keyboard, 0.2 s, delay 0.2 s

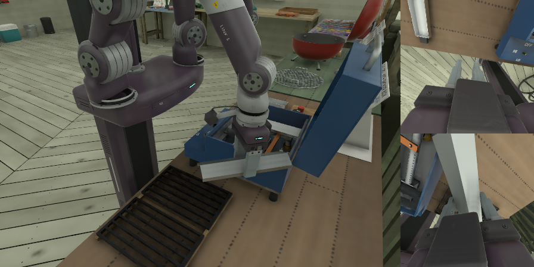R 110 391 447, -1 100 0, 23 0 -97, 58. L 187 376 1033, 0 100 0, -53 0 -85, 28. Base. Camera 594, 0 56 83, 100 0 0

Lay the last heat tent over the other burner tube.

R> d13 r6 w43 e11 x10
